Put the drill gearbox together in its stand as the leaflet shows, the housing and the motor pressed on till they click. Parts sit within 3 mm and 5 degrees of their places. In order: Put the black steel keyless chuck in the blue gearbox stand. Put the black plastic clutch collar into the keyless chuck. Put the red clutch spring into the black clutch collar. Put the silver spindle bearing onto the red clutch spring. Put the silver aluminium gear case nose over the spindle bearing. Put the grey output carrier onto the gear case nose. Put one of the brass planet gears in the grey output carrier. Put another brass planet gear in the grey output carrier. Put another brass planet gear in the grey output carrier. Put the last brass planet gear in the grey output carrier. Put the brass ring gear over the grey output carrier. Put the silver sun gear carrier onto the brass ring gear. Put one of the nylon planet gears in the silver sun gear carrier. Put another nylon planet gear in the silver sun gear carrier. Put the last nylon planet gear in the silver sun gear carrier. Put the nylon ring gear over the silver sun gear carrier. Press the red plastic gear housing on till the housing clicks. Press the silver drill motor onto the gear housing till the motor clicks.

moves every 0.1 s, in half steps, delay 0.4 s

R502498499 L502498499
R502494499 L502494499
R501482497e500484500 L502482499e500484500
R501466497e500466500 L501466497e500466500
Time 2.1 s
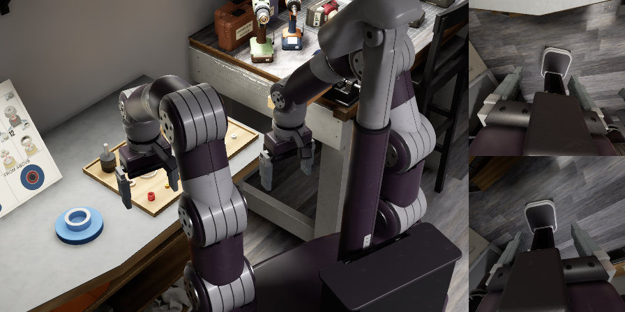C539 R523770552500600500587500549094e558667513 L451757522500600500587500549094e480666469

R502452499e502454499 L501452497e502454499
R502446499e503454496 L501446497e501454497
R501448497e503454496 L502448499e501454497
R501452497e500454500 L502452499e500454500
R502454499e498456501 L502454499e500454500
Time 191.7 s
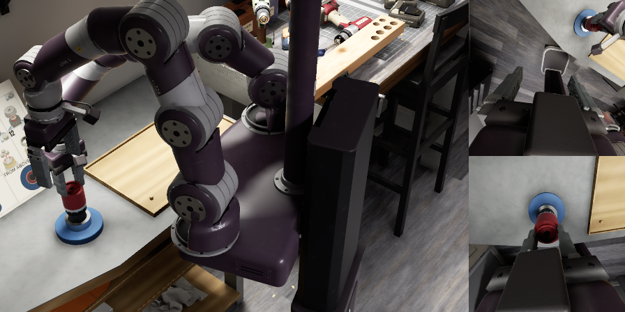C539 R394795572500600500565500576043e446691574 L409734518501600500536500593094e465642495

hold
hold
hold
hold
hold
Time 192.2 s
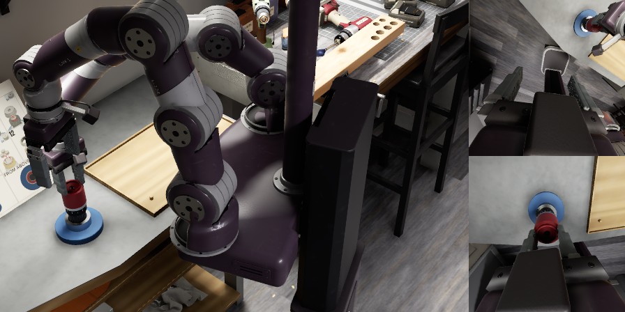C539 R394794572500600500565500576043e446690574 L409733518501600500536500593094e465642495

hold
R503500501
R503502501
R503502501
hold
R502498499500500500512
hold
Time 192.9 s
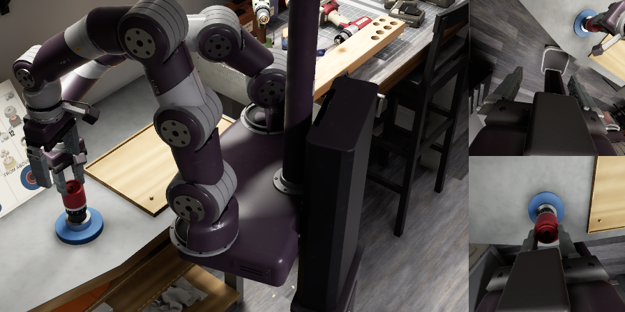C539 R394795572500600500565500576043e446690574 L409733518501600500536500593094e465642495

hold
R503498501
hold
hold
hold
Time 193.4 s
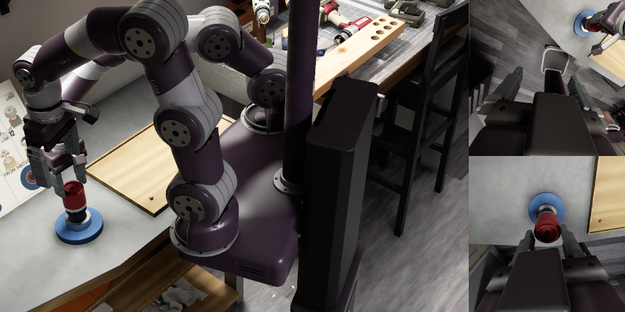C539 R394795572500600500565500576055e446691574 L409733517501600500536500593094e465642495

R504488503
R505478506
R516468521
R526464541
R539472565
R549484585500500500497
R555500596
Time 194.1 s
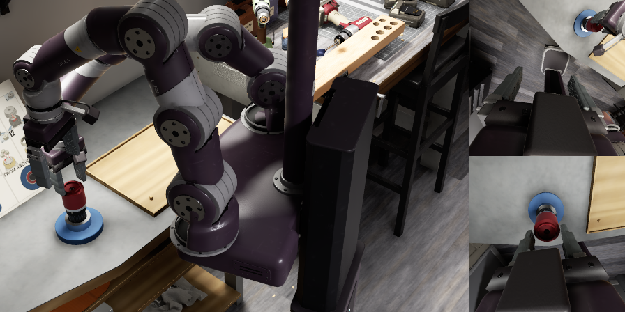C539 R395792573501600500565500576055e448687575 L409733517501600500536500593094e465642495

R556508599
R556514597
R556514597
R554516598
R556516599
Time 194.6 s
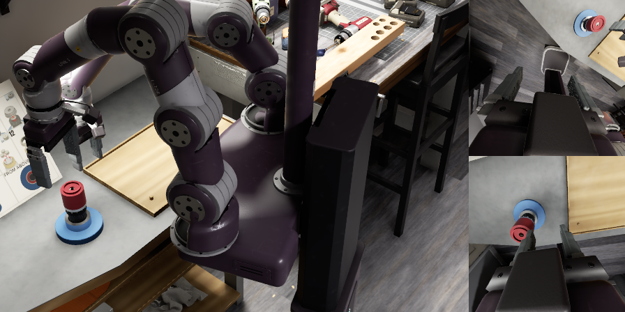C539 R406788593500600499565501576052e454680587 L409733518501600500536500593094e465642495

R556516599
R556516597
R556516597
R556516597
R554516598
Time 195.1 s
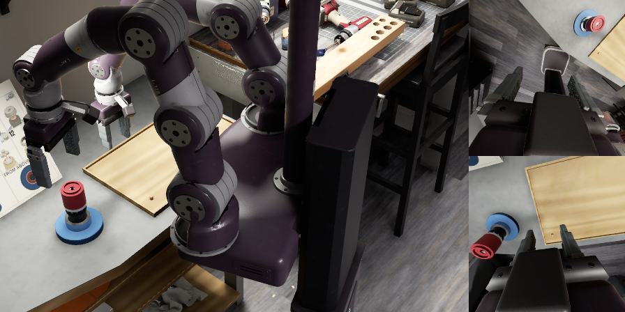C539 R420792618500600499565501576052e460680602 L409733518501600500536500593094e465642495

R554516598
R554514598
R555514600
R556516597
R556516597
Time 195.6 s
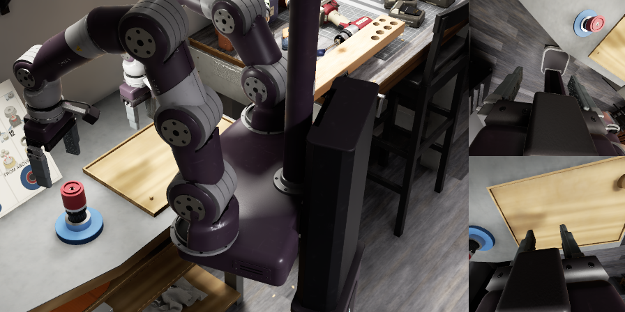C539 R434797644500600499565501576052e467684618 L409733518501600500536500593094e465642495

R554518598
R552520595
R545522582
R538520568
R527516547
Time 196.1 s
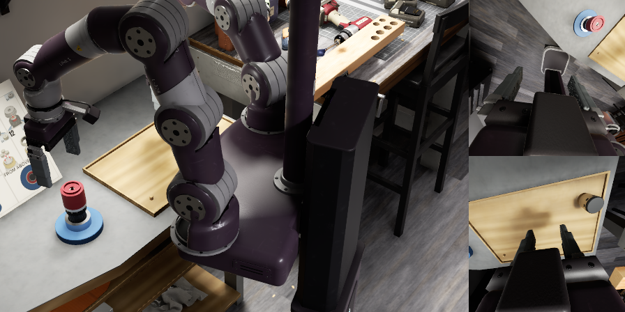C539 R449801670500600499565500576052e476693633 L409733518500600500536500593094e465642495

R517510527
R508504511
hold
hold
hold
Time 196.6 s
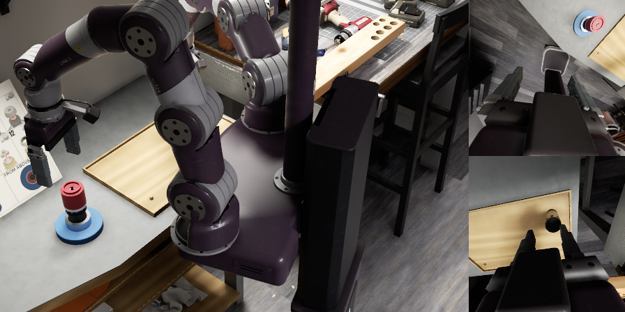C539 R459807688501600499565500576052e481702642 L409733518500600500536500593094e465642495

hold
hold
R498496496
hold
hold
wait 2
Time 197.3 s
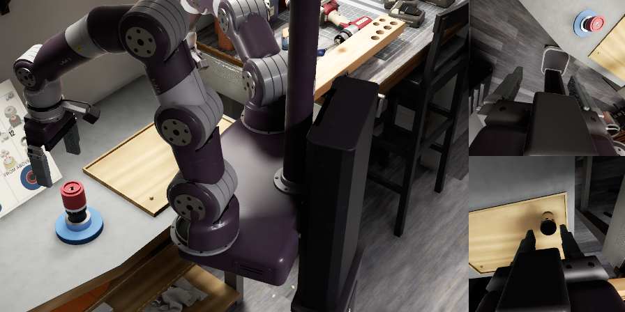C539 R459807688501600500565499576052e481702642 L409733518500600500536500593094e465642495

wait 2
R502502499
R503508501
R504518503
R505528502
R504534500
R502532499
R502524499
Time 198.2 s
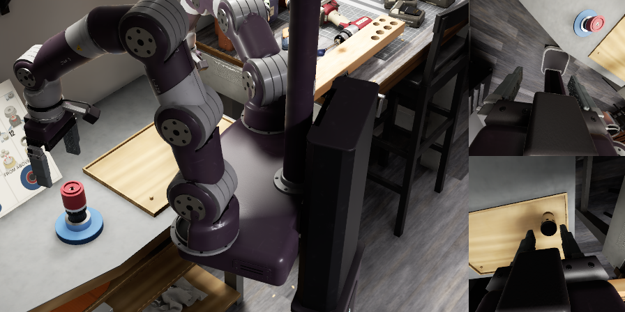C539 R459809689501600500565499576052e481704643 L409733518500600500536500593094e465642495

R502512499
R501504497
hold
hold
R501498497500500500460
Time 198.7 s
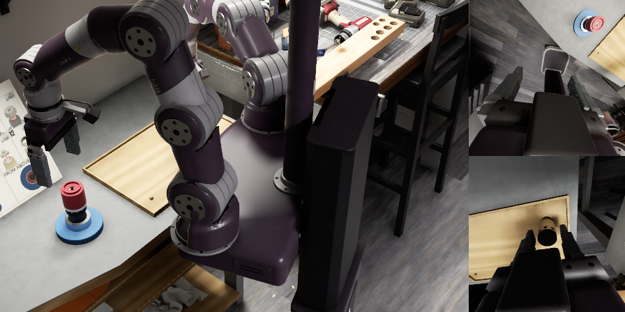C539 R459817689501600500565500576052e481711644 L409733518500600500536500593094e465642495

R501498497500500500460
R501498497500500500465
hold
hold
hold
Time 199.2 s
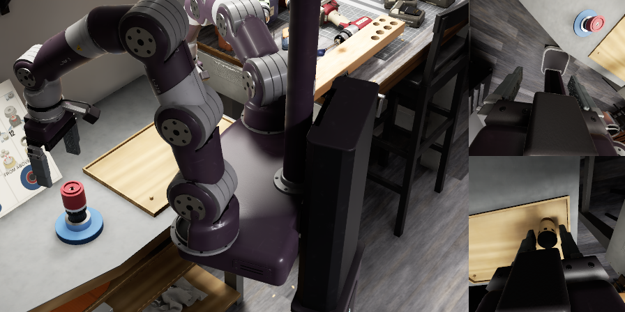C539 R459817689501600500565500576035e481711644 L409733518500600500536500593094e465642495

R501488497
R501474497
R498454492
R494440480
R481434460
R467436438
R459446418
R453456410
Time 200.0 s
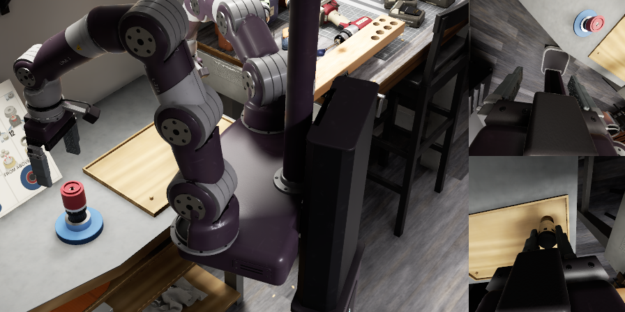C539 R459811689501600500565499576036e481704642 L409733518501600500536500593094e465642495

R452464403
R452468403
R451470402
R449468403
R449468403
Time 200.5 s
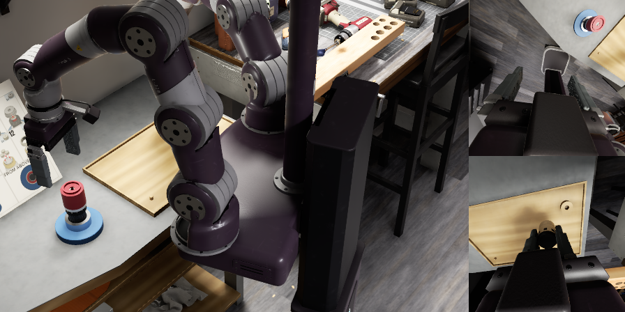C539 R449798671501600501565499576036e475688630 L409733518501600500536500593094e465642495

R450470404
R451470402
R449470403
R450470404
R450470404
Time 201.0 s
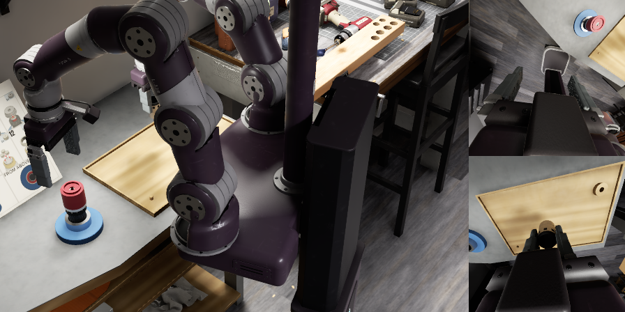C539 R435790646501600501565499576036e468679614 L409733518501600500536500593094e465642495

R450470404
R450470404
R449470403
R448470405
R448470405
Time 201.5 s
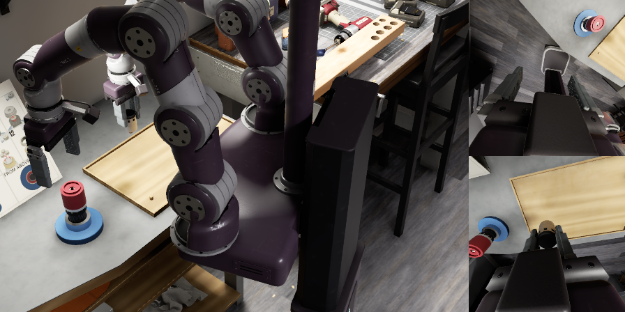C539 R422783621501600501565499576036e463674599 L409733518501600500536500593094e465642495

R450472404
R449478403
R448486405
R456500417
R465510433
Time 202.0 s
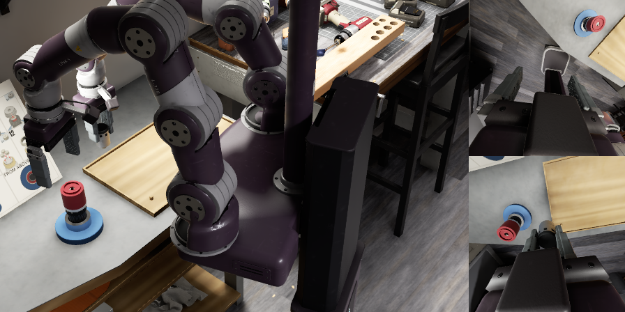C539 R408776597501600501565499576036e458672585 L409733518501600500536500593094e465642495

R476514454
R486512473
R496506488
hold
R502498499
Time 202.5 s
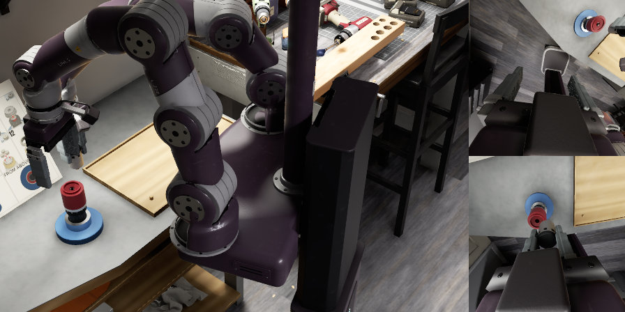C539 R396776576501600500565499576036e452678575 L409733517501600500536500593094e465642495

hold
hold
hold
hold
hold
R504498503
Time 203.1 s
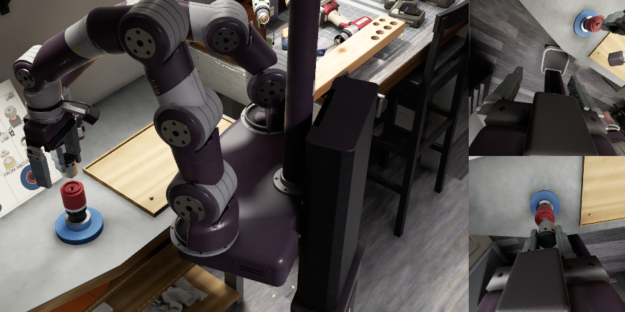C539 R395778573500600500565500576036e451679575 L409733518501600500536500593094e465642495

hold
hold
R504496500
hold
R503496501
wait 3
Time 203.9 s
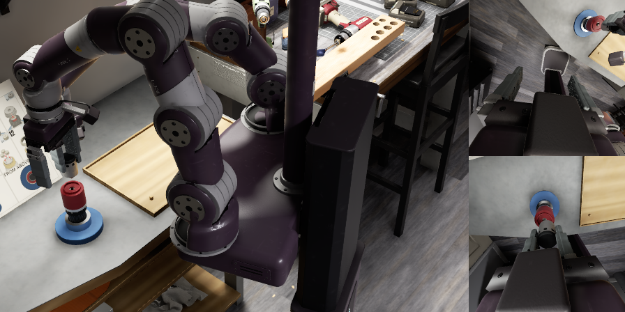C539 R395778574500600500565500576036e452679575 L409733518501600500536500593094e465642495

R500504496
R498510492
R498522492
R499530494
R501528497
R503520501
R503512501
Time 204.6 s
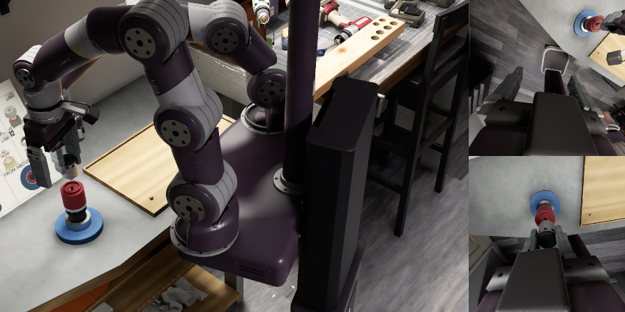C539 R395780573501600500565500576036e450681574 L409733518501600500536500593094e465642495

R504510500
R503510501
R503508501
R502504499
hold
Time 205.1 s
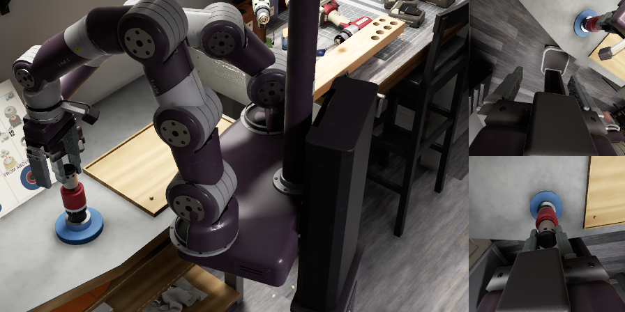C539 R394786572500600500565500576036e448685574 L409733518501600500536500593094e465642495

hold
R503496501
hold
R503500501
R503504501
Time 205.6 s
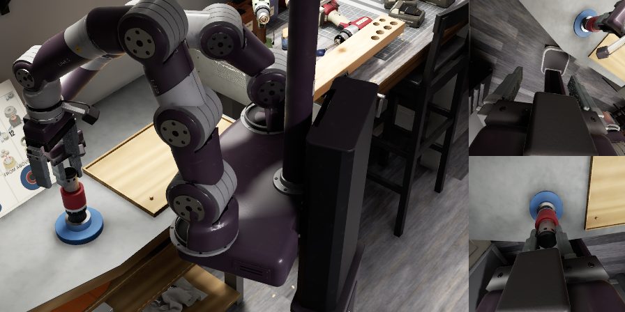C539 R394788572500600500565500576036e448686574 L409733518501600500536500593094e465642495

R503506501
R503510501
R503514501
R503518501
R503522501
R503522501
R503524501
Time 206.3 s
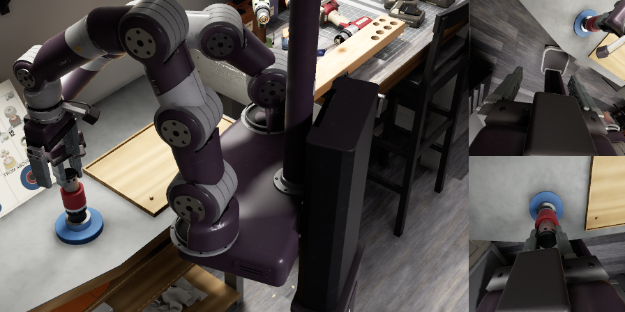C539 R394789572500600500565500576036e447687574 L409733517500600500536500593094e465642495

R503522501
R503520501
R503514501
R503506501
R503496501
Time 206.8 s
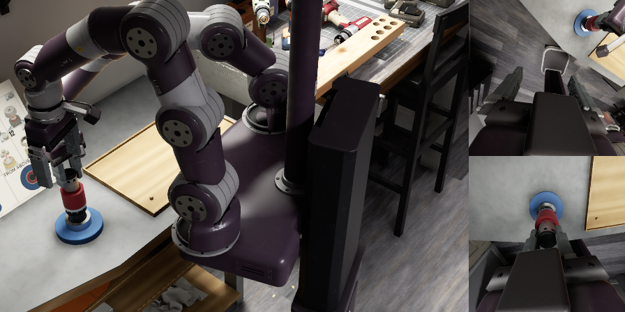C539 R394789572500600500565500576036e447687574 L410733517500600500536500593094e465642495

R504492500
R504488500
hold
hold
R503492501
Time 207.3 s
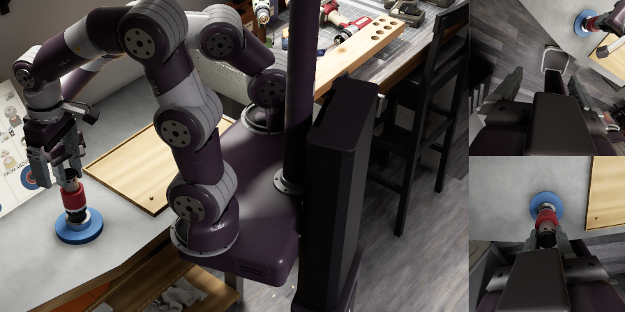C539 R394789572501600500565500576036e448686574 L408734518501600500536500593094e465642495

hold
hold
hold
hold
hold
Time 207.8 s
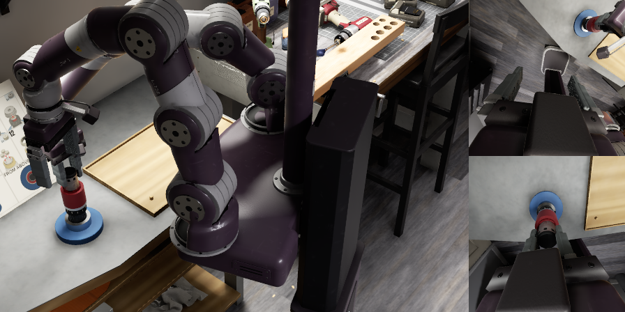C539 R394788572500600500565500576036e448685574 L409733518501600500536500593094e465642495

hold
R502498499
R502500499
R503500501
R503500501
hold
R504498500500500500511
hold
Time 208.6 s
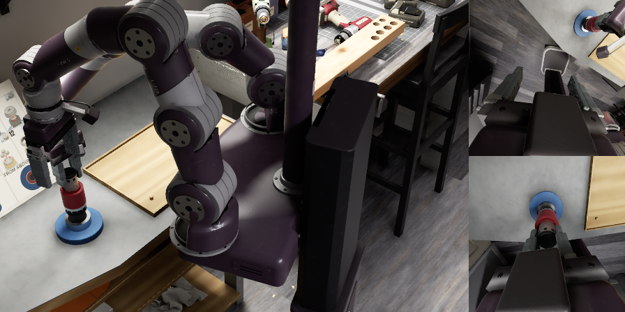C539 R394789572500600500565500576036e448686574 L409733518501600500536500593094e465642495

R504498500
hold
hold
hold
R503490501
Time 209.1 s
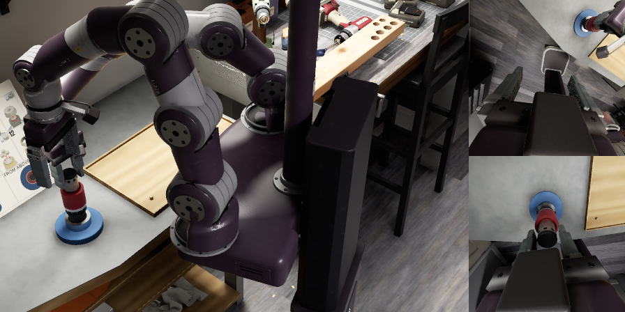C539 R394789572500600500565500576047e448686574 L409733518501600500536500593094e465642495

R503478501500500500524
R506458503
R515446510
R531446524
R547456538e542458519 Le499500503
R565468552
R576478559
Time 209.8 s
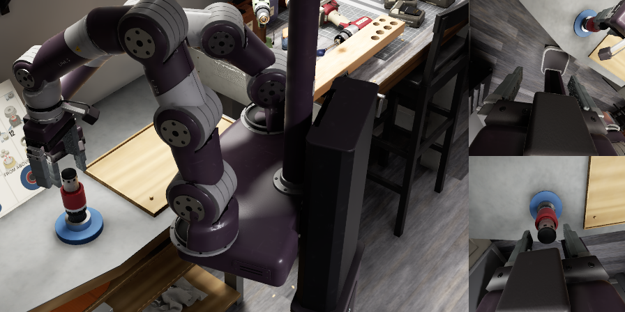C539 R395783573500600500565500576071e451681575 L409733518501600500536500593094e465642495

R571488558
R558494546
R542498532
R526498520
R514498509
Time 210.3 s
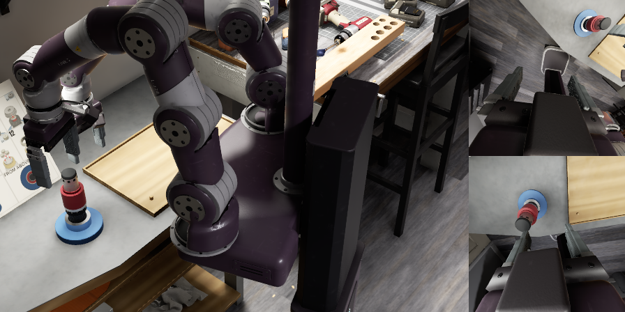C539 R409774585500600500565500576071e463669581 L409733518501600500536500593094e465642495

hold
hold
hold
hold
hold
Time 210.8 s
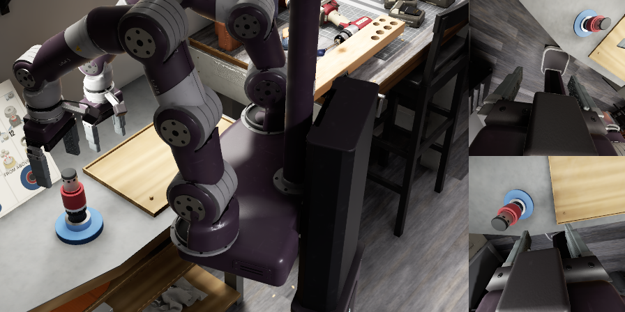C539 R417774591500600500565500576071e466667583 L409733518501600500536500593094e465642495

hold
hold
hold
hold
hold
